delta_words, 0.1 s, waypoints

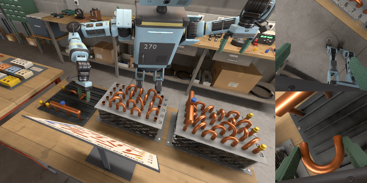R -329 610 589, -7 92 -38, -79 18 58, 78. L 508 265 637, 0 100 0, -100 0 -4, 110. Base. Camera 705, 3 67 74, 100 -5 0

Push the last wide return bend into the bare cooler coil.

R right 10 up 6 near 4 tipaway 3 cw 5 tipright 7 close 10 L right 0 tipaway 0 B500500500
